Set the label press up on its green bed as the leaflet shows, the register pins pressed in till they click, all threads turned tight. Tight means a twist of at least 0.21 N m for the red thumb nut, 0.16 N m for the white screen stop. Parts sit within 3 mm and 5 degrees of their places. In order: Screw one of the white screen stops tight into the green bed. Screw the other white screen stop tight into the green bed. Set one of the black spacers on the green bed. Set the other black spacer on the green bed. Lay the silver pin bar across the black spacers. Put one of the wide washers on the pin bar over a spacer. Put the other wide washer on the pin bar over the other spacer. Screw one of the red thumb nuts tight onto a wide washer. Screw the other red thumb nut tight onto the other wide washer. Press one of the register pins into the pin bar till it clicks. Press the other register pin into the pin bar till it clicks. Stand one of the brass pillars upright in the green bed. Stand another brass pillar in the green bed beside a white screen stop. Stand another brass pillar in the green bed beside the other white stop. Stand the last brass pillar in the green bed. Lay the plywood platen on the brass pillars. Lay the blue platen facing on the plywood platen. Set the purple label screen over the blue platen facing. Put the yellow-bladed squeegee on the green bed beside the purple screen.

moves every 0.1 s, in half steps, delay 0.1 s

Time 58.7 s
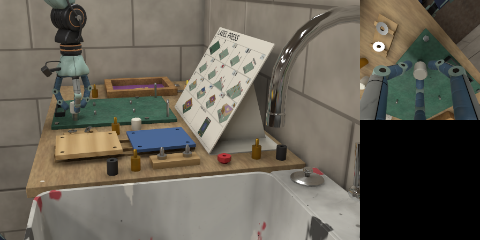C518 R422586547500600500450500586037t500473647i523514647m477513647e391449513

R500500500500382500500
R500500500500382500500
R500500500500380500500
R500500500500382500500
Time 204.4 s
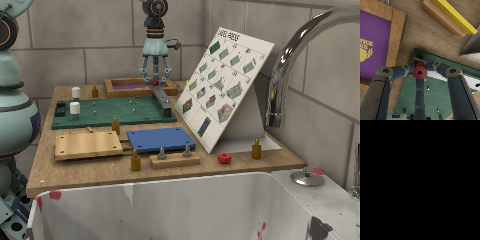C518 R478581612500600500479500402025t500480646i518510646m482510646e417461592

R498500501500618500500
R498500501500610500500
R500500500498568501500
hold
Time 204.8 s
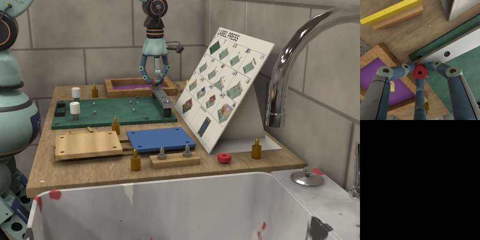C518 R478581612500600501414500448025t500480646i518510646m482510646e417461592

R498500501500504500500
hold
Rt500509496i488495495m512493494
Rt500503499i496498499m504497499
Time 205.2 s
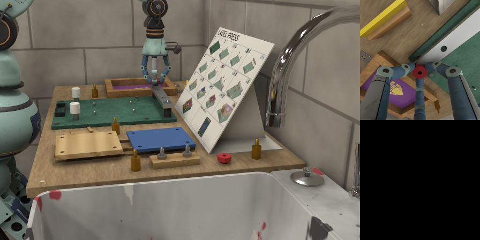C518 R478581612500600500412500452025t500480646i518510646m482510646e416461592

R500500500500502500500t500499500i501501500m499501500
Rt500497500i503502500m497502500
R501500502500490500500t500495500i504503500m496502500
R501500502500450500500t500494500i505503500m495503500
R500500500500412500500
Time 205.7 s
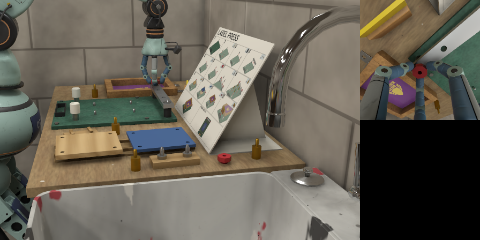C518 R478581612500600500416500446033t500475646i521512646m479512647e416461592

R499500498500394500500i502501500m498502500
R500500500500390500500
R500500500500390500500
R500500500500390500500
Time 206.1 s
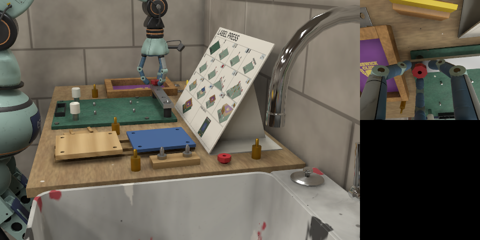C518 R478581612500600500469500405040t500472647i524514646m476514647e416461592

R500500500500390500500
R500500500500388500500
R500500500500390500500
R500500500500392500500
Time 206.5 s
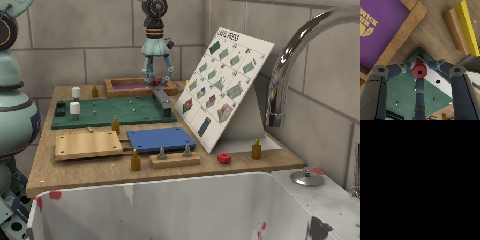C518 R478581612500600500559500419040t500472647i524514646m476514647e416461592

R500500500501390502500
R500500500501390502500
R500500500500390500500
R500500500500390500500
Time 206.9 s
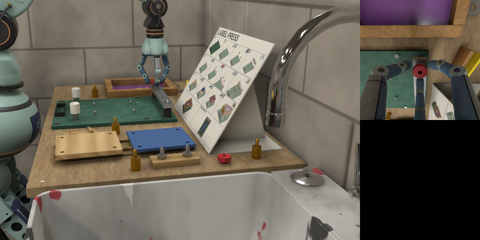C518 R478581612500600500598500478040t500472647i524514646m476514647e416461592

R500500500500392500500
R500500500500388500500
R500500500500390500500
R500500500500390500500
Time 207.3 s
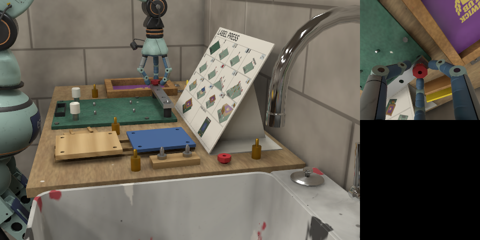C518 R478581612500600500575500566040t500472647i524514646m476514647e416461592

R500500500500390500500
R500500500498390501500
R500500500498388501500
R500500500500390500500
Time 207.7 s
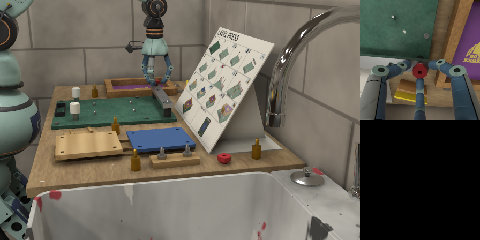C518 R478581612500600500501500600040t500472647i524514646m476514647e416461592

R500500500500390500500
R500500500500392500500
R500500500500392500500
R500500500500396500500
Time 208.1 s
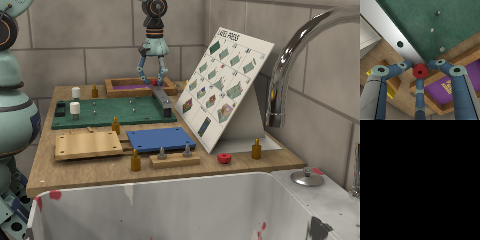C518 R478581612500600500435500576040t500472647i524514646m476514647e416461592

R500500500500436500500
R500500500500478500500
R500500500500496500500
hold
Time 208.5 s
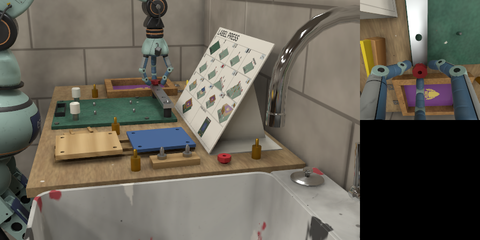C518 R478581612500600500406500535040t500472647i524514646m476514647e416461592

hold
Rt500505500i496498500m504497500
hold
Rt500505500m504497500
Rt500505500i496498500m505497500
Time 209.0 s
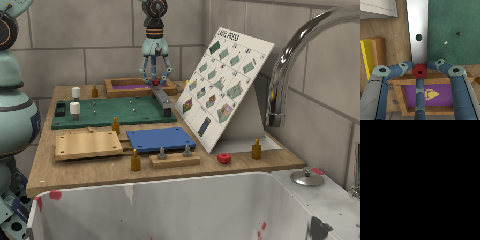C518 R478581612500600500406500535032t500476647i521512646m479512647e416461592

Rt500505500i496498500m505498500
Rt500505500i496498500m505498500
Rt500504498i495497498m505497497
Rt500510495i487492493m514492492
Rt500517491i479488487m522487486
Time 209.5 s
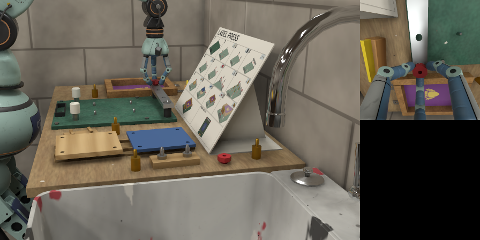C518 R478581612500600500406500535027t500479647i519511647m482511647e416461592

Rt500518491i478487487m523487486
R500498500500508500500
R500498500500550500500m522487487
R500498500500594500500
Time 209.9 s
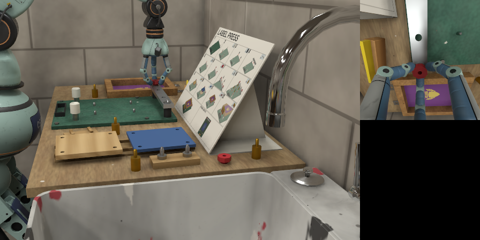C518 R478581612500600500407500538024t500480646i518511646m483511646e416461592

R500498500500614500500m520486487
R500498500500616500500
R500498500500618500500
R500498500500616500500
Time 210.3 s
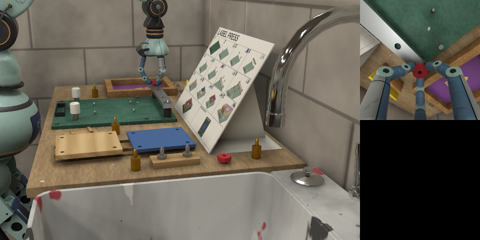C518 R478582612500600500461500592024t500480646i518510646m483511646e416461592

R500498500500616500500
R500498500500618500500
R500498500500618500500
R500498500500616500500
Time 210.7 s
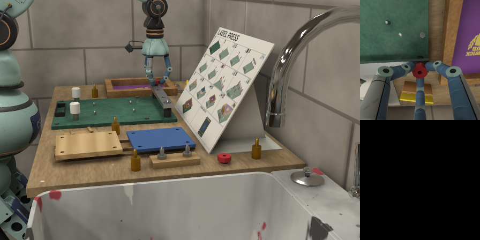C518 R478582612500600500556500583024t500480646i518510646m483511646e417461592

R500498500500618500500
R500498500500618500500i478489487m520485487
R500498500499618498500
R500498500499616498500
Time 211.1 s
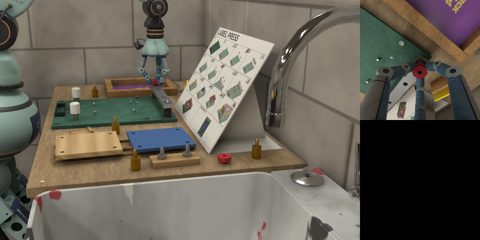C518 R478582612499600500600501508024t500480646i518510646m483511646e417461592

R500498500502616499500
R500498500502618499500m519484487
R501498502500620500500
R501498502500618500500i476492487m516481487
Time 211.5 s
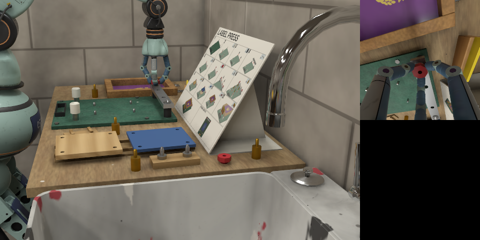C518 R478582612500600500569501428024t500480646i520508646m486513646e417461592

R501498502499618498500i475494487m514479487
R503498501499620498500i474496488m512476488
R503498501500620500500i473498487m511474488
R504498499500614500500i472501488m510472488
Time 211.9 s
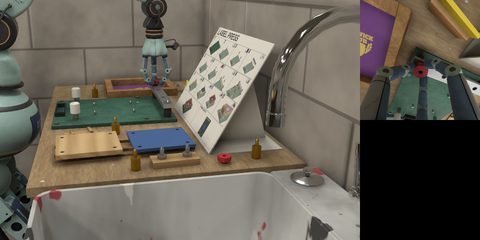C518 R478582612500600500488500401024t500480646i519503645m488517646e417461592

R498498501498568501500i475505489m511470486
R497498499500526500500t501517491i475510490
Rt501517491i474513491m510469486
hold
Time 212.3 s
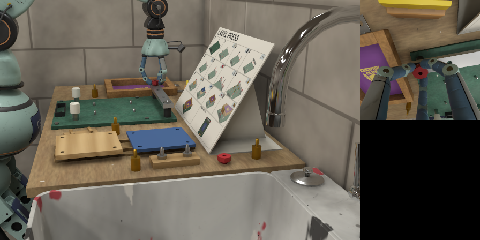C518 R478582613500600500450500414023t500481646i519498644m488517646e417461592

Rt501513494i480508493m510477490
R497496499t500504498i494501498m504494497
Rt500499500i501500500m499500500
R497494499t500497500i502502500m497501500
R499492498t500495500i503504500m494501500
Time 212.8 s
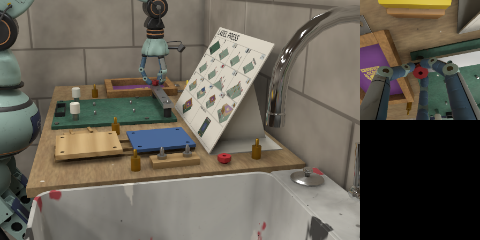C518 R478582613500600501449500414026t500480646i520497644m488519645e417461592

R499480498t500491500i507511501m489502500
R502468493500498500500t500491501i508513502m489498501
R513468470500484500500t500495501i504514502
R527474444498466501500i500508501m496496501
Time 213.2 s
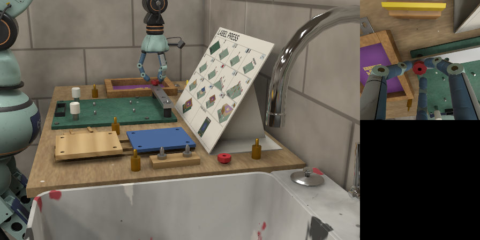C518 R478576611500600501451501413042t500470646i527509646m477518646e414459590

R539482423498454501500
R544486413500448500500m499499500
R540492416500450500500
R536496426500456500500
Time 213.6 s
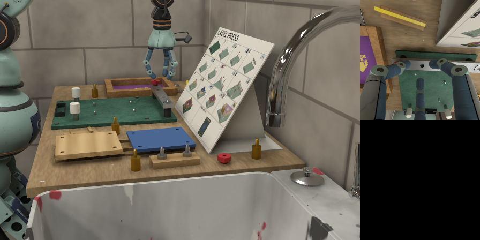C518 R487573594500600501483501401044t500470647i526514646m475515647e417460583

R524502449500468500500
R516506467499480498500
R507506485497490499500
hold
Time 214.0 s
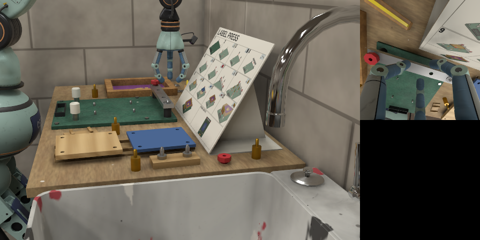C518 R492573584500600501505501400044t500470647i526514646m474516646e420462580

hold
R500500500500500500500
hold
hold
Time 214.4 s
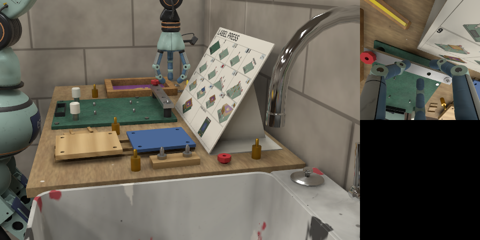C518 R492573584500600500505500400044t500470647i526514646m474516646e420462580

hold
B500497500
B499493500
B498487500
B498481500
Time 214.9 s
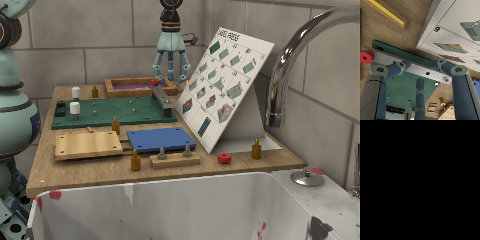C518 R492573581500600500505500400044t500470647i526514646m474516646e420462577

B497476500
B497472500
B497470500
B496467499
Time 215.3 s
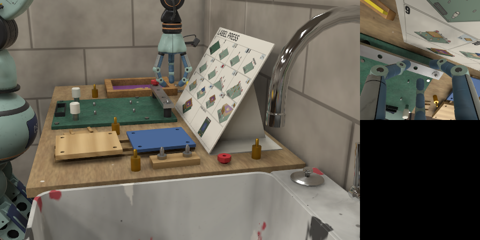C518 R493573571500600500505500400044t500470647i526514646m474516646e421462569

B495465499
B496464500
B496464500
B496465500
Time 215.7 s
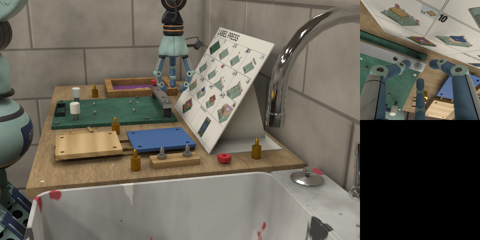C518 R494573555500600500505500400044t500470647i526514646m474516646e422462554

B496467500
B496470500
B497473499
B498477499
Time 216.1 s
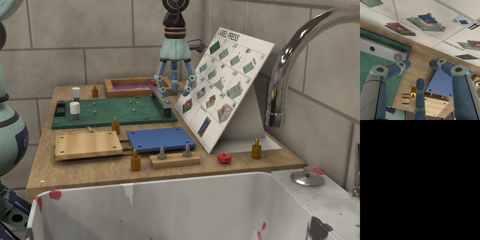C518 R495573541500600500505500400044t500470647i526514646m474516646e424462539

B498482500
B498487500
B499492500
hold
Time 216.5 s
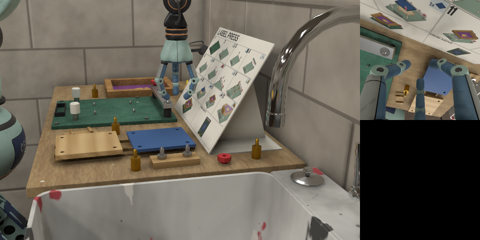C518 R496573534500600500505500400044t500470647i526514646m474516646e424462531

hold
hold
hold
hold
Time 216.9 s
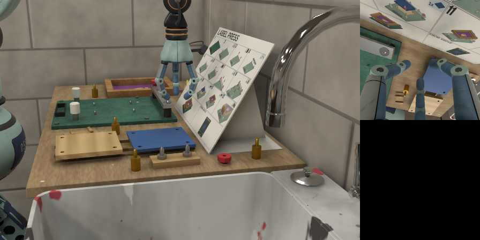C518 R496573534500600500505500400044t500470647i526514646m474516646e424462530

hold
hold
R502498480500490500500
R502496457500480500500
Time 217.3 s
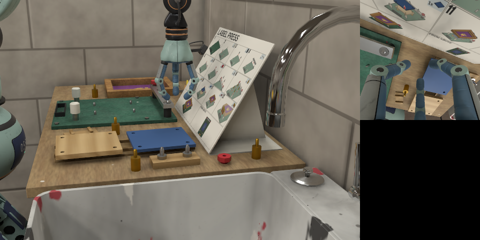C518 R496573532500600500508500400044t500470647i526514646m474516646e425462529

R505502428500466500500
R507512406500454500500
R512518396500448500500
R517520390500446500500
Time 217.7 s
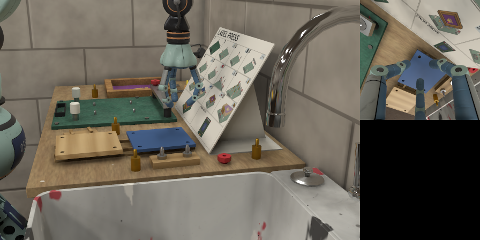C518 R498575513500600501538501408044t500470647i526514646m474516646e427464522

R527522389500444500500
R534522393498442501500
R547522399497442499500
R557522402499442498500
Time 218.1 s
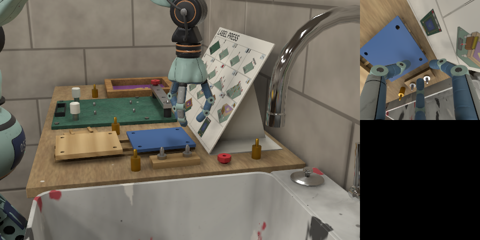C518 R506580490500600501574501433044t500470647i526514646m474516646e435473511

R561522407500446500500
R564524416498450501500
R557530450497462499500
R546534486499474498500
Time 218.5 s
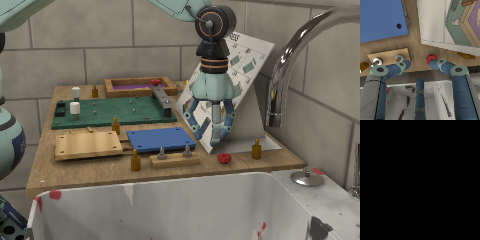C518 R519585473499600501593501463044t500470647i526514646m474516646e444491501

R534532511499486498500
R522526522
R510514516
hold
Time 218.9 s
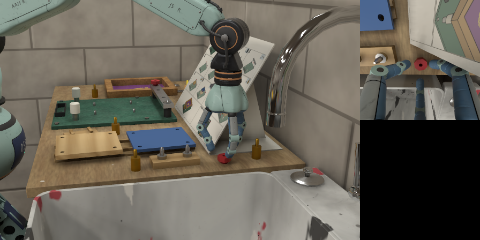C518 R525590476499600500595501469044t500470647i526514646m474516646e448497501

R500500500
hold
R500502500
R501512502
R501520502
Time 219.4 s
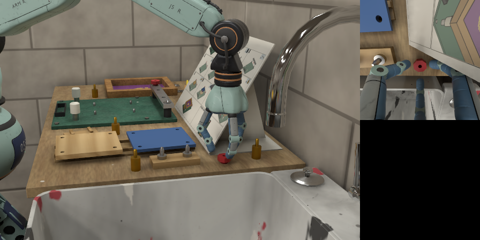C518 R525591476500600500595500469044t500470647i526514646m474516646e448498502

R500522500
R500520500
R500514500
hold
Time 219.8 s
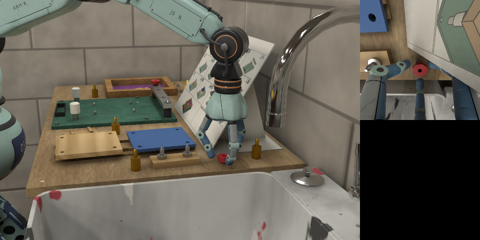C518 R525596476500600500595500469044t500470647i526514646m474516646e449500501

hold
hold
Rt500506500i496499501m504497500
hold
Rt500506500i496498500
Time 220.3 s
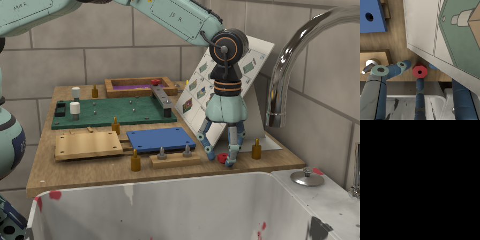C518 R525596476500600500595500469038t500474647i524514647m477514647e449500501

Rt500506500i495497500m504497500
Rt500506500i495497500m504497500
Rt500506500m504498500
Rt500503500i495497500m504498500
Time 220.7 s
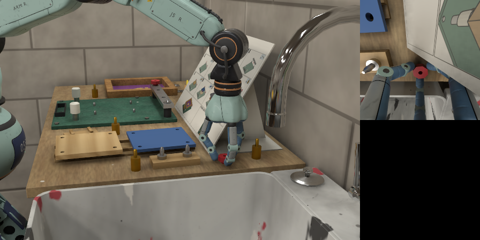C518 R525596476500600500595500469028t500480647i520512647m480512647e449500501

Rt500504498i495497497m504498498
Rt500509496i489493494m510494495
Rt500513493i483490490m516490491
R498490494t500513493m517490491
R498476482499498498500t500513494
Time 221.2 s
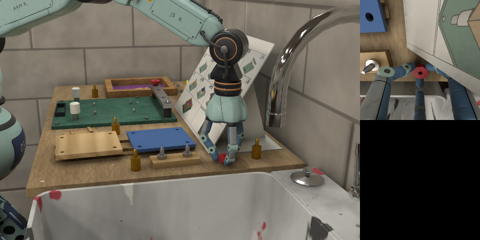C518 R525596476500600500595500469025t500481647i518511646m481511646e449500501

R474464473499484498500i485491492
R436458476500462500500
R408452496501442502500
R400450524501432502500
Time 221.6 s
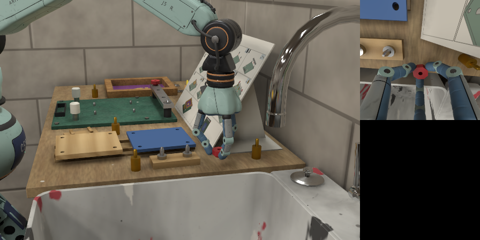C518 R515588471501600500599499488025t500482646i518511646m481511646e441484501

R414450556500430500500
R435452586501432502500
R455458607499438503500
R469460617501442502500
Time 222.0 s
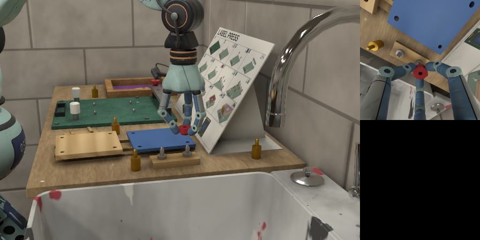C518 R500579482501600500594499533025t500482646i518511646m481511646e430469508

R475462621501446502500
R478464618501448502500
R478464618501448502500
R479462620501448502500
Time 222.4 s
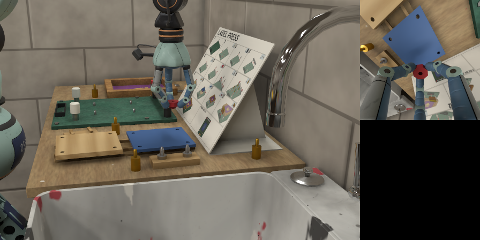C518 R493570507501600500573499568025t500482646i518511646m481511646e421460520

R476462619501448502500
R475464617501448502500
R479462615503444501500
R484458616503438501500
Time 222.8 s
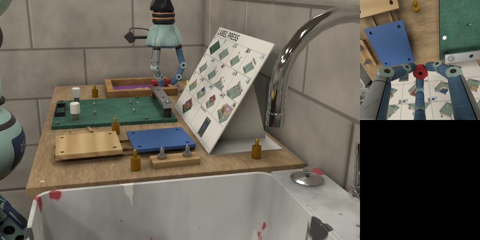C518 R487561536501600499536500593025t500482646i518511646m481511646e412453531

R497456601501428502500
R516460571501418502500
R525492540503428501500
R519540519503452501500
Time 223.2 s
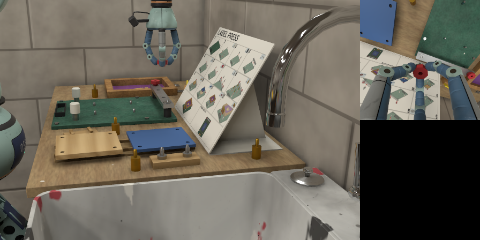C518 R487553554500600499488501599025t500482646i518511646m481511646e410453536

R512566504500476500500
R506570500500490500500
R503562501502496499500
R500556500
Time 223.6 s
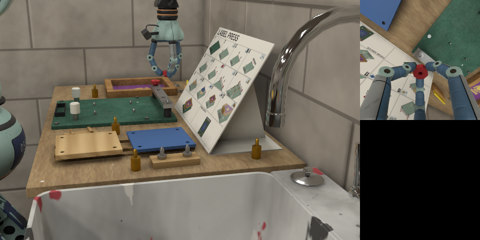C518 R490566556499600500464500593025t500482646i518511646m481511646e419459538

R500548500499500498500
R500544500i485492493m517491491
R500530500
R500514500
